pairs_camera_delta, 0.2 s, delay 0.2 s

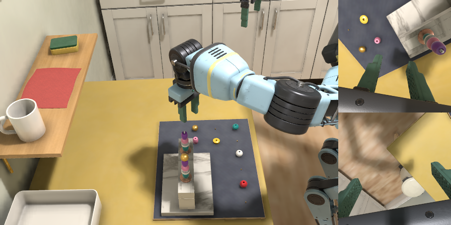R 283 -338 1312, 7 72 69, -50 62 -60, 110. L 59 3 1123, 6 72 69, -70 52 -48, 39. Camera 974, -7 -72 -69

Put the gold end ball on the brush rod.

R: position x=+0 y=+0 z=+0 | L: position x=+17 y=-6 z=+84 rotation rx=-0.8 ry=-11.6 rz=-11.7 grip=-1
